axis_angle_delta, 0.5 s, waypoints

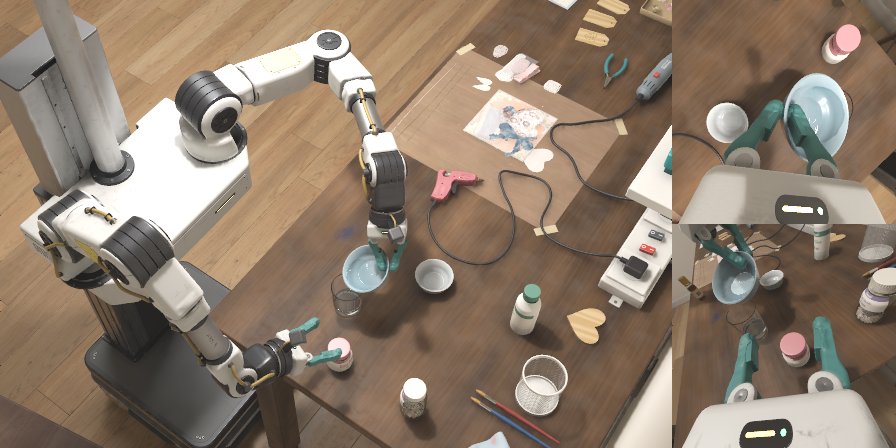R 485 -22 125, 32 88 -34, 94 -34 0, 61. L 494 178 140, 34 -42 -84, -85 -52 -9, 3. Camera 973 -594 1573, -35 45 -82, 80 59 -2

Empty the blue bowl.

right rotation: -0.27 0.79 -0.55 0.4
left position: -0.2 -0.2 0.5; rotation: 0.81 -0.59 0.00 5.1; gripper: 0.0
